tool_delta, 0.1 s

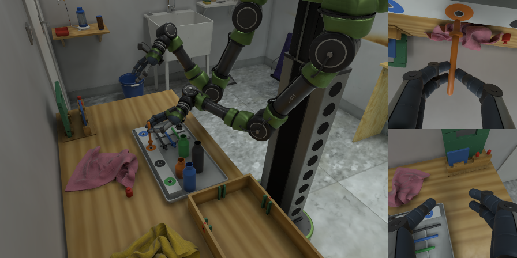R -256 525 1146, -68 71 -19, -27 0 96, 56, tips 0 -37 145, 12 36 147, -12 36 147. L -181 658 924, -86 30 -40, 43 2 -90, 4, tips 0 11 144, 12 -11 146, -12 -10 146. Base. Camera 786, 0 58 81, 100 0 0

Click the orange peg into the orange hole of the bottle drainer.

R500500500500500500501t500500500i500500500m500500500 L501500500500500500496t500481491i500518492m500518491 B500500500
